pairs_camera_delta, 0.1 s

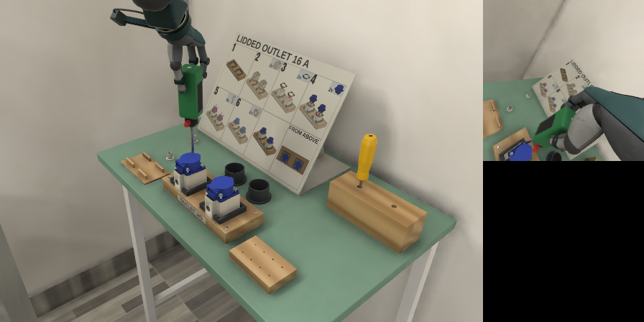R -109 -163 884, -2 84 55, 46 -48 75, 36, tips 13 21 124, 23 70 126, 6 73 125. Base. Camera 608, 1 -84 -54

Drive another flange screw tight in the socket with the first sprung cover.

position x=+1 y=+5 z=+2 rotation rx=+0.0 ry=+0.6 rz=+1.0 grip=-15 thumb thumb_x=+3 thumb_y=+40 thumb_z=-15 index index_x=-2 index_y=-20 index_z=-6 middle middle_x=-1 middle_y=-20 middle_z=-8 | base forward=+0 left=+0 turn_left=+0.0
